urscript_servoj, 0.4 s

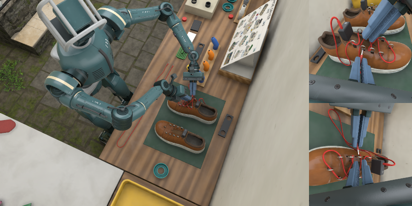R joints 95 4 -115 88 -134 49 -3, 547 101 115, 62 32 -72, 67 27 70, 8. L joints 70 52 -93 83 -38 32 -104, 560 161 82, 34 -78 -52, -91 -15 -38, 5. Torso joints 399. Base. Camera 676 -530 1392, -20 38 -90, 90 43 -2
servoj([1.6524, 0.0726, -2.0055, 1.5438, -2.3323, 0.8497, -0.0554]) # right
rq_move(237) # right
servoj([1.2218, 0.9113, -1.6273, 1.4541, -0.6569, 0.5508, -1.8178]) # left
rq_move(244) # left
set_torso([0.399])
set_base([0.000, 0.000, 0.0000])

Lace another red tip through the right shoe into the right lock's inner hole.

servoj([1.6529, 0.0645, -1.9749, 1.4705, -2.1297, 0.8322, -0.1522]) # right
rq_move(234) # right
servoj([1.1893, 0.9001, -1.5885, 1.4293, -0.6247, 0.5807, -1.8647]) # left
rq_move(254) # left
set_base([0.000, 0.000, 0.0001])
